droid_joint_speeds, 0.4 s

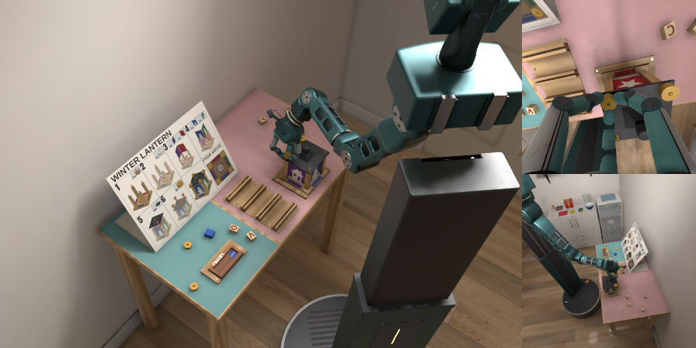R joints -19 22 71 39 -84 102, 471 208 136, 0 0 -100, 10 -100 0, 19, tips 0 -18 152, 14 8 152, -16 9 152. Torso joints 840. Base. Camera -682 431 1469, 62 -7 -78, -10 -99 1

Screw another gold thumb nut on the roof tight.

[-0.12, -0.23, 0.34, -0.48, 0.65, 1.25, 0.98, 0.000, 0.001, -0.003, 0.000, 0.000, 0.000, 0.000, 0.000, 0.000, 0.000, 0.000, 0.000, 0.000]
